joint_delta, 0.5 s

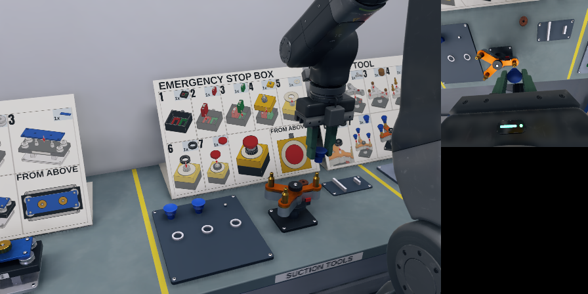R joints 25 27 100 0 53 -1, 402 -232 167, 0 0 -100, -40 -92 0, 31. Torso joints 509. Base. Camera 8 401 548, 67 -59 -46, -67 -75 -1

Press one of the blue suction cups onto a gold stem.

R500537520500443500490 B500500500
